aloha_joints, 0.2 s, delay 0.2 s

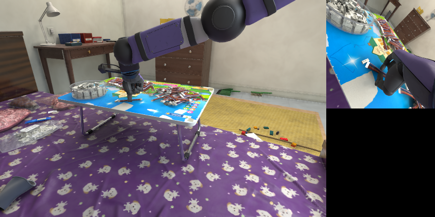R joints -6 51 30 60 -52 12, 654 -91 220, -3 3 -100, 45 -89 -4, 0, tips 16 36 104, 19 58 104, 7 33 70, -8 29 64, -17 31 56. Torso joints 132. Base. Camera 251 506 494, 37 -84 -40, -92 -40 -1
[-0.110, 0.894, 0.520, 1.042, -0.899, 0.208, 0.00, 0.016, 0.036, 0.104, 0.019, 0.058, 0.104, 0.007, 0.033, 0.070, -0.008, 0.029, 0.064, -0.017, 0.031, 0.056, 0.132, 0.000, 0.000, 0.000]

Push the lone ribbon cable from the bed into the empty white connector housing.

[-0.110, 0.917, 0.471, 1.029, -0.888, 0.246, 0.00, 0.017, 0.041, 0.101, 0.021, 0.051, 0.100, 0.007, 0.032, 0.070, -0.008, 0.029, 0.063, -0.016, 0.030, 0.057, 0.132, 0.000, 0.000, 0.000]
